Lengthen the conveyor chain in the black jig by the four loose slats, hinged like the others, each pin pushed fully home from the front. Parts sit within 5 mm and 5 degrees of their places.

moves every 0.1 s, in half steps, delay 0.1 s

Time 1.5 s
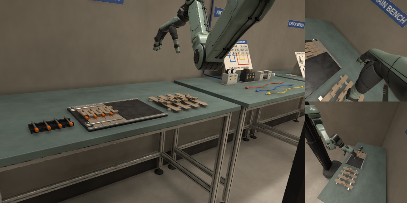C517 R519522550500600500422500562115t519487648i527625649m505626650r484626645e554522472

hold
R500506500
R500518500e500518500
R500536500e500536500
R500548500e499546498
R500550500e500546496
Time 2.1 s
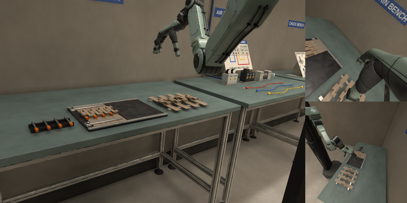C517 R519529550500600500422500562115t519487648i527625649m505626650r484626645e554528471

R499546498e501544497
R499540498e500542500
R500534500e499538503
R500522500e499528507
hold
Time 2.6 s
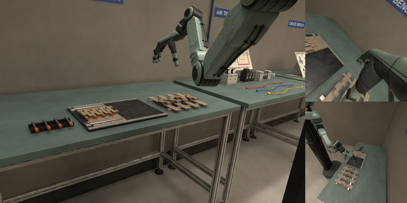C517 R519540550500600500422500562115t519487648i527625649m505626650r484626645e554539471

hold
hold
hold
hold
Rm500499500
R500500500i498500500m500486501r500492501
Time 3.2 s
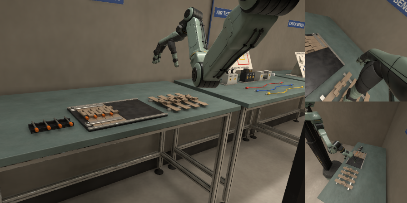C517 R519540550500600500422500562115t519487648i527625649m505626650r484626645e554539472

Ri495500500m501449484r500462497
Ri493500499m502432456r502428468
Rm502448447r502437444
Rm502479462r504467442
Rm501495484r501493466
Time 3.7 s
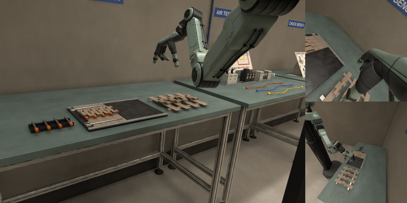C517 R519540550500600500422500562083t519487647i520625648m507554602r486551602e554539472

Rm500499493
Rm500500495r500499496
hold
hold
Rm500500499
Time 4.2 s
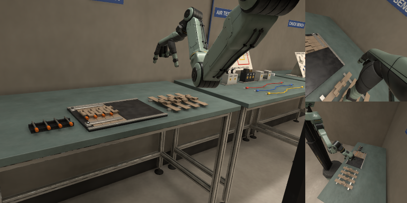C517 R519540550500600500422500562083t519487647i520625648m508552590r486548580e554539472

hold
R501510502500502500500t500503501i500491502
R500532504500504500500t500506501i500490502
R502560508500510500500t500509501
R503582512500516500500t500506501i500491501m500500499
R505594515500520500500t499500500i500499500m501500500
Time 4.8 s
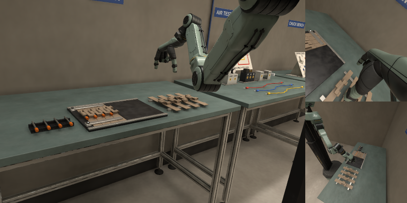C517 R519552552500600500427500568069t520495649i520614650m508552589r486548580e555544467

R503598516502522499500t500501500m500500501
R503598514502522499500t500508501i500495501m500500499r500501499
R504600513503520501500t500500499i499502500m499500500r500501500
R505590511503516501500t500498500i500502500
R504572507502512499500t500498499m500500501r500500501
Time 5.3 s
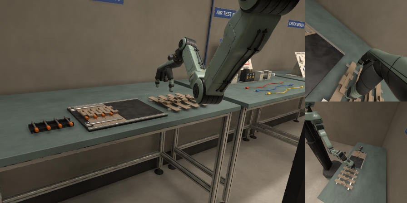C517 R520576556500600499439500579065t519498649i519612651m508552589r486549579e555552458

R501546502
R500520500
hold
R500500500
hold
R501506497
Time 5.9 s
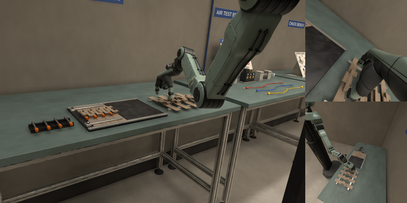C517 R520584557500600500442500582067t520497648i520615650m508552590r486549580e555555454

R502520495
R502530495
R501528497
R500522500
R500514500
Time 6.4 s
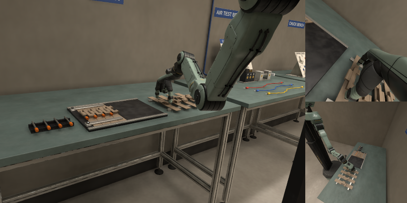C517 R521591556500600500442500582067t520497648i520615650m508552590r486549580e556556452

R500506500
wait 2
Rt500503500
Rt500506500i500497499
Rt500506500
Rt500506500i500497499
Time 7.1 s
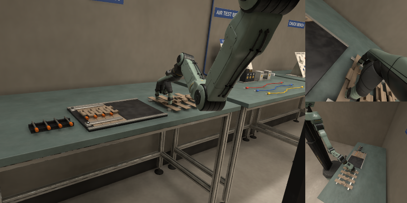C517 R521591556500600500442500582062t520501648i520612650m508552590r486549580e556556452

Rt500499500i500495500
Rt500498500i500493500
Ri500493500
Ri500494500
Rt500504500r500500499
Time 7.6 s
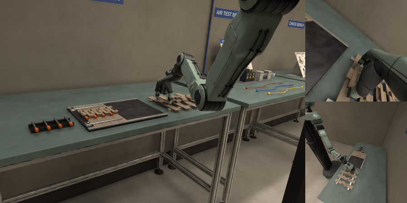C517 R521591556500600500442500582057t520502648i520604650m508552590r486549580e556557452

Rt500512501i500491501m500500498r500500498
Rt501519500i501484500m500499496r500500496
Rt500521500i501480499
R500498500t501520500m500500496r500500496
R500478500t501521499i502479498m500500496r500500497
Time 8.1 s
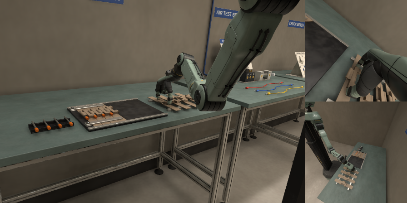C517 R521591556500600500442500582053t519505649i519602650m508552586r487549576e556557452

R496456497m500500496r500500497
R472450480m500500496r500501497
R444460458
R424478446i501480499m500500496r500501497
R416494443497500499500
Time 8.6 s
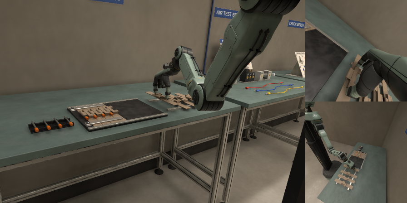C517 R513582550500600501443499582053t520505649i520602650m508552580r486550572e551558449

R416500443t500521500m500501497r500501497
R418500442
R418498442
R418498442m500501499r500501499
R418500442497498499500
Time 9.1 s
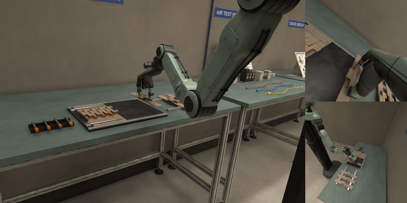C517 R490581534501600500443501582054t519505649i519602650m508553577r486551568e543561441

R416500443
R416500443
R422504445
R444516458
R469530477
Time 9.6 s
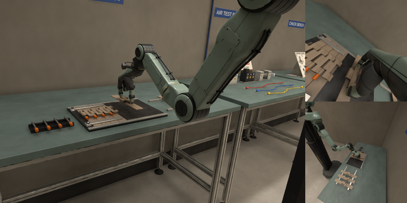C517 R468582518501600499442502581054t519505649i519602650m508554576r486552568e535561435

R489524492
R499508498
hold
hold
R497506499499500498500
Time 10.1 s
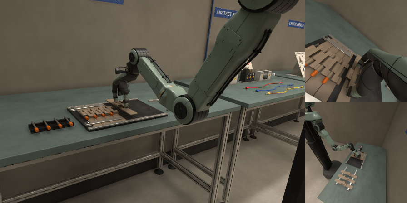C517 R465586517501600499442502581054t519505649i519602650m508554576r486552568e535562433

R498514501
R498516501499500498500
R500514500
R498510501
R498508501
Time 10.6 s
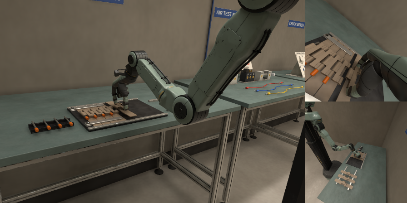C517 R465590517502600498442503581054t519505649i519602650m508554576r486552568e535562433

R499504503
R497502504
R499504503503500501500
R500506500504500503500
R494506496504500503500
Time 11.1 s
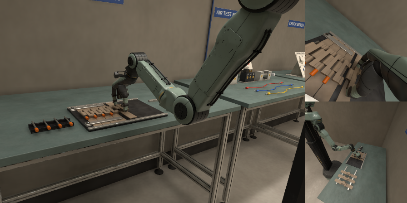C517 R465591517502600499442502581055t519504649i519601650m508554576r486552568e536563432

R489504492
R487502491
R488502493500500500500
R491502495
Rt500523499
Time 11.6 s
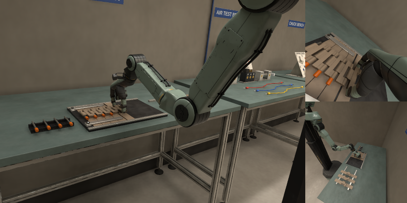C517 R463592515501600500442500582055t519503649i519601650m508554576r486552568e535563431

R497502499
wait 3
R497502499
hold
R497502499
hold
hold
Rt499517500i502486499
Rt500506500i501495500
Rt500499500i500501500
hold
Ri500501500
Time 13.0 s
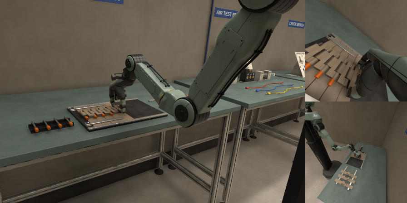C517 R462592515501600500442500582058t519501648i519602650m508554576r486552568e535563431

Rt501500500i500501500
Rt500498500i500503500
Rt500494500i500509500m500499504r500499503
Rt500492500i500511500m500500507r500499506
Rt501496500m500500507r500499506
Rt501500500i501504500m500500507r500499507
Rt501503500m500499506r500499505
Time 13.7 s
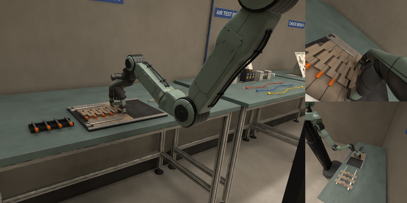C517 R462592515501600500442500582071t519494648i519614650m508553582r486551573e535563431

R500494500m500499505r500498505
R501472502
R510452506
R540456527m500500501
R570472548
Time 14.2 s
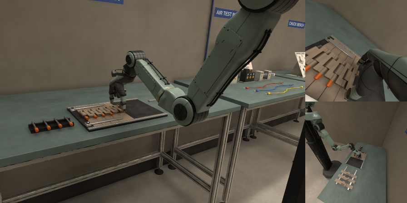C517 R464585516501600501442500581068t520497648i519615650m508552589r487548579e535562433

R585486561
R589496563
R590502561
R589502559
R588500562
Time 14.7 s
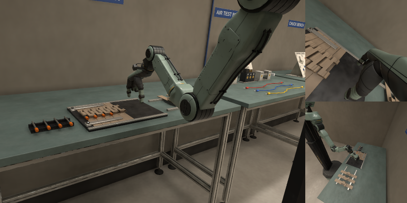C517 R485583530501600500442500581068t520497648i519615650m508552590r487548580e542561439

R589498563
R589498563
R590500561501500502500
R589500559
R589500559500502500500
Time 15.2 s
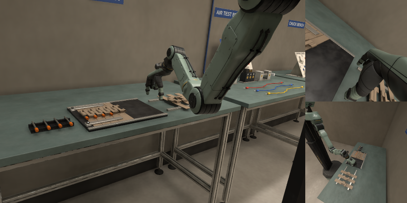C517 R512583549500600500442500581068t520497648i519615650m508552590r487548580e553557451

R588498562
R584500559
R568506547
R549510532
R524506517
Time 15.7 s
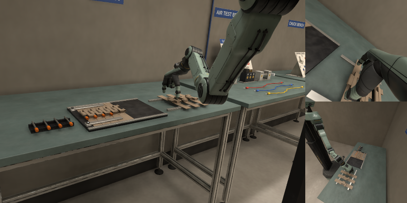C517 R532584563500600499442500582068t520497648i519615650m508552590r487548580e560551460

hold
hold
R499500498
R502502499
R500516500
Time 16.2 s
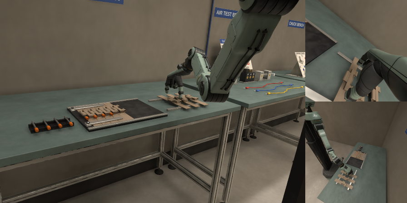C517 R535584565500600500442500582068t520497648i519615650m508552590r487548580e561550461

R500528500
R500530500
R500524500
R499516498
R499508498
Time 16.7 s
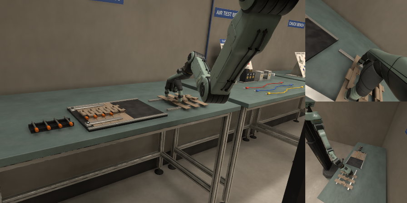C517 R535591566500600500443500582068t520497648i519615650m508552590r487548580e561551460

R500504500
hold
hold
R500498500
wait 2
Rt500505501i500497500
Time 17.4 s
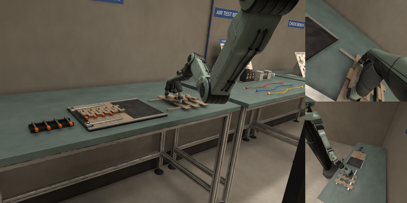C517 R535592566500600500443500582068t520497648i519615650m508552590r487548580e561551459

Rt500507501i500496500
Rt499506500i500496500
Ri500496500
Rt500498500i500496500
Rt500497500i500496500
Ri500496500
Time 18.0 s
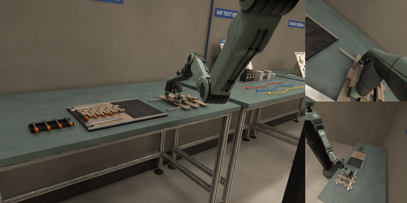C517 R535592565500600500443500582059t519502649i520608650m508552590r487548580e561551459

Ri500496500
Ri500496500
Ri500496500
Ri500496500
Ri500496500
Rt500503500i500498500
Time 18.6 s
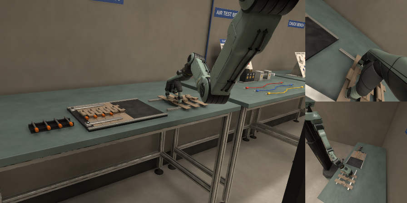C517 R535592566500600500443500582058t519500649i520601650m508552590r487548580e561551459

Rt500511501i500491500m500500497r500501498
Rt500519501i501484499m500500496r500500496
Rt501520501i502482499
R499484498t501521500i502480498m500500496r500500497
R497458499m500500496r500500497
R479446484m500500496r500500497
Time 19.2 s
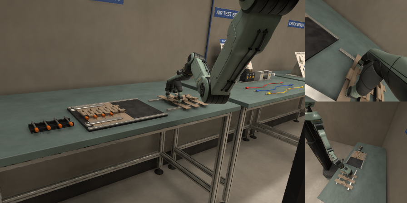C517 R535590565500600500443500582054t520503649i520600650m508552585r487548575e561551459

R445458460m500500496r500501497
R421478443m500500496r500501497
R409490438
R408498436497500499500m500501497r500501497
R411502437
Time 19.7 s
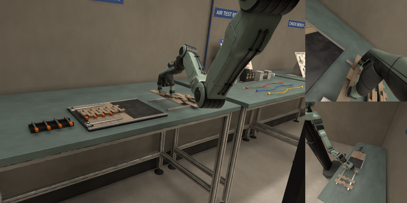C517 R517581553500600500443500582054t520503649i519600650m508552578r487549571e553557451

R411500437
R411500437m500501499r500501498
R409500438497498499500
R409500438
R411500437
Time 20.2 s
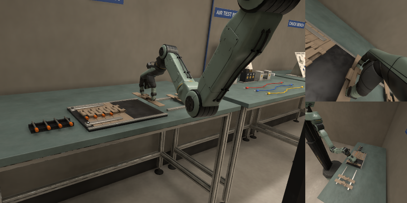C517 R493581535501600499442501582055t520503649i519600650m508554576r486551567e543560442

R411500437
R425508447
R451528464
R476530483
R493516495
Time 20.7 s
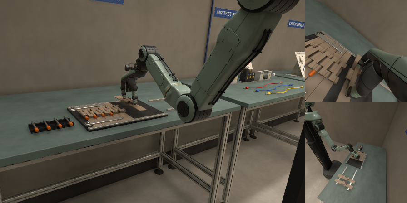C517 R474584522501600499442502582055t520503649i519600650m508554576r486551567e538562436

hold
hold
hold
R499506503497500499500
R500512504
